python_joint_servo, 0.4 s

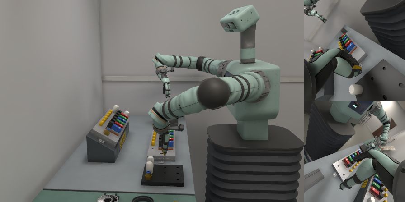R joints 50 85 -38 106 160 -102 -42, 377 -300 218, 0 0 -100, -28 96 0, 80, tips 13 -7 104, 18 86 105, 4 86 105. L joints 76 77 -91 118 127 -44 -41, 369 180 83, -1 1 -100, 1 100 1, 10, tips 13 -28 104, 18 -50 105, 4 -50 106. Torso joints 309. Base. Camera 344 1320 549, 7 -97 -22, -100 -7 0
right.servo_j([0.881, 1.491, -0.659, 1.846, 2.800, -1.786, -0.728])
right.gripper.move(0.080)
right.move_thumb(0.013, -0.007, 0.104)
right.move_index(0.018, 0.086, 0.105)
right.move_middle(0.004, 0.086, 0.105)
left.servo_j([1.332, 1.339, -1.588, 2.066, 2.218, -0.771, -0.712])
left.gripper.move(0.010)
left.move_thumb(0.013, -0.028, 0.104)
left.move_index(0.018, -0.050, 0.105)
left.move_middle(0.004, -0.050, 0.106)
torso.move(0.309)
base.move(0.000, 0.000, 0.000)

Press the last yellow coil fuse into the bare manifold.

right.servo_j([0.876, 1.491, -0.658, 1.847, 2.797, -1.782, -0.732])
right.move_index(0.018, 0.086, 0.106)
left.servo_j([1.438, 1.023, -1.620, 1.895, 2.108, -0.713, -0.500])
left.gripper.move(0.000)
left.move_thumb(0.013, -0.041, 0.100)
left.move_index(0.017, -0.044, 0.103)
left.move_middle(0.004, -0.043, 0.103)
torso.move(0.311)
